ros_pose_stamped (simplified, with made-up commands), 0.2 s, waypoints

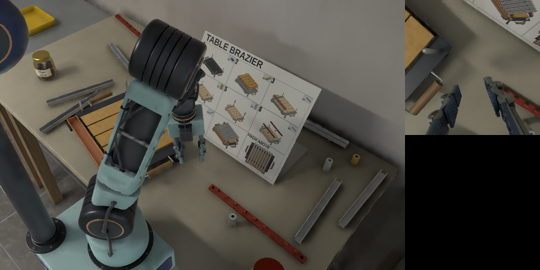R 354 92 110, 11 -1 -99, 72 -69 9, 45. Base. Camera -160 -428 963, 51 47 -72, 68 -73 1
pose: {position: {x: 0.3537, y: 0.0921, z: 0.1098}, orientation: {x: 0.917, y: 0.395, z: 0.048, w: 0.027}}
gripper: {position: 0.0454}
base: {forward: 0.0000, left: 0.0000, turn_left: 0.000}

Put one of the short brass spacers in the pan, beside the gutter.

pose: {position: {x: 0.3813, y: 0.0467, z: 0.1088}, orientation: {x: 0.936, y: 0.346, z: 0.062, w: 0.033}}
base: {forward: 0.0000, left: 0.0001, turn_left: 0.000}
